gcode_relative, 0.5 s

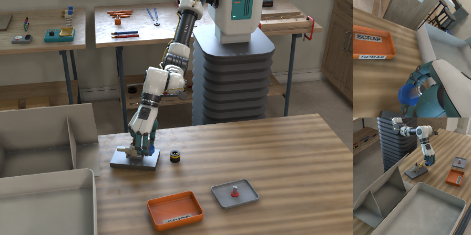R 602 -460 120, 0 0 -100, 84 -54 0, 34, tips 15 22 124, 24 71 125, 6 71 125, -10 43 56, -22 42 51. Base. Camera 1708 -553 945, -83 14 -54, 17 99 0

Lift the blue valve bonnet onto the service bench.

G91 G1 X19.3 Y8.3 Z-90.2 A-0.2 B-0.2 C-1.6 S19.0
M100 (thumb) 1.0 5.1 -4.0
M100 (index) -0.1 -3.0 -1.0
M100 (middle) -0.6 -3.0 -2.0
